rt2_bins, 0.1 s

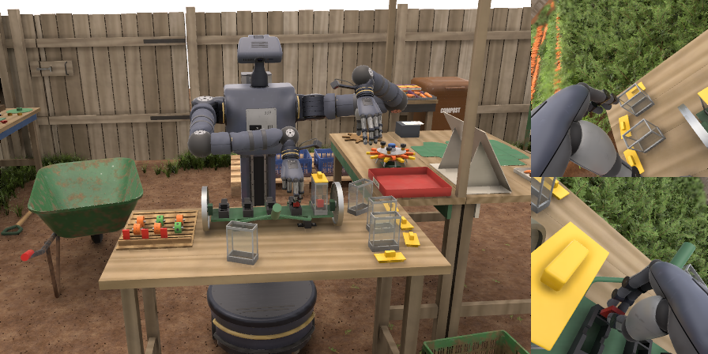R 498 85 112, 0 -1 -100, 100 0 0, 3, tips 15 37 124, 24 55 125, 6 55 125, -10 43 56, -22 42 51. L 466 321 315, 0 0 -100, -100 4 0, 96, tips 15 12 123, 21 -106 124, 4 -106 125, -13 -107 122, -28 -104 102. Base. Camera 2091 -179 750, -94 9 -33, 10 99 -1

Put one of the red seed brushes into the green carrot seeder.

0 128 128 126 128 128 128 255 128 128 128 128 128 128 128 128 128 128 128 128 128 128 128 128 128 128 128 128 128 0 128 128 128 128 128 128 128 128 128 128 128 128 128 128 128 128 128 128
